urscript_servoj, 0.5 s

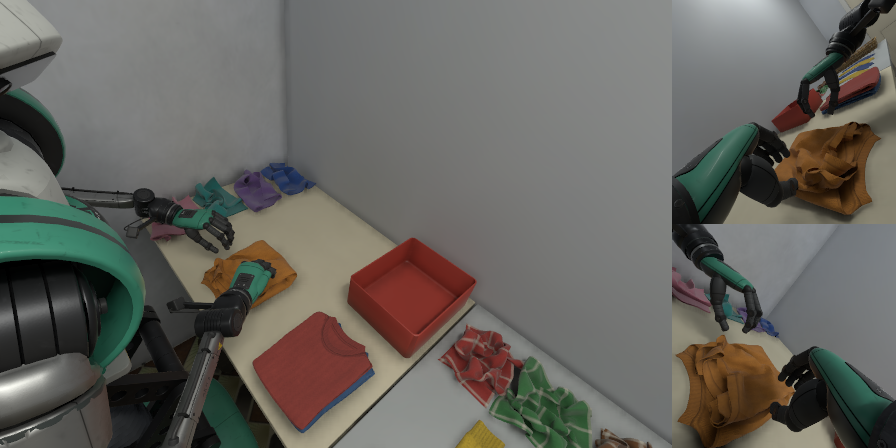R joints -15 35 -34 129 1 -27 15, 340 -12 78, 39 31 -87, 67 55 50, 31, tips 15 24 124, 21 70 125, 4 70 125, -13 71 122, -28 72 109. L joints -34 48 -1 123 112 -25 -83, 337 156 78, 36 -44 -82, -52 64 -57, 31, tips 15 -24 124, 21 -70 125, 4 -70 125, -13 -70 122, -28 -73 110. Torso joints 310. Base. Camera 110 -499 707, 55 54 -63, 74 -67 8
servoj([-0.2694, 0.6038, -0.5976, 2.2538, 0.0184, -0.4643, 0.2584]) # right
rq_move(172) # right
set_thumb([0.015, 0.024, 0.124]) # right
set_index([0.021, 0.070, 0.125]) # right
set_middle([0.004, 0.070, 0.125]) # right
set_ring([-0.013, 0.071, 0.122]) # right
set_little([-0.028, 0.072, 0.109]) # right
servoj([-0.5875, 0.8316, -0.0254, 2.1447, 1.9468, -0.4341, -1.4420]) # left
rq_move(172) # left
set_thumb([0.015, -0.024, 0.124]) # left
set_index([0.021, -0.070, 0.125]) # left
set_middle([0.004, -0.070, 0.125]) # left
set_ring([-0.013, -0.070, 0.122]) # left
set_little([-0.028, -0.073, 0.110]) # left
set_torso([0.310])
set_base([0.000, 0.000, 0.0000])

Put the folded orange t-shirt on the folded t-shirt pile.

servoj([-0.2263, 0.5851, -0.6141, 2.2295, 0.0315, -0.4799, 0.2531]) # right
set_ring([-0.013, 0.070, 0.122]) # right
servoj([-0.5555, 0.8332, -0.0265, 2.1196, 1.9539, -0.4518, -1.4343]) # left
set_base([-0.007, -0.003, -0.0017])
